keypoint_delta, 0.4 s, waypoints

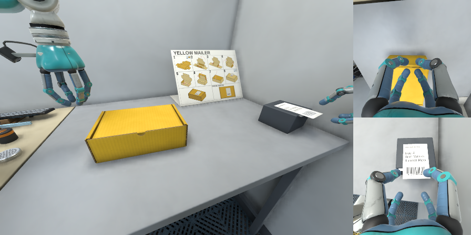R 463 151 327, -31 73 61, 86 49 -15, 64, tips 0 -38 123, 39 0 123, 0 38 123, -39 0 123. L -272 116 314, -3 100 -1, -87 -2 49, 21, tips 0 19 123, 19 0 123, 0 -15 123, -16 0 123. Base. Head 0 29. Camera 1084, 0 48 88, 100 0 0

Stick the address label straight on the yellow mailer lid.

R503501501504501498496496501t500499500i500500500m500500500r500500500 L500500500513500494487500508t500492500i492500500m500508500r508500500 B500500499 E499500
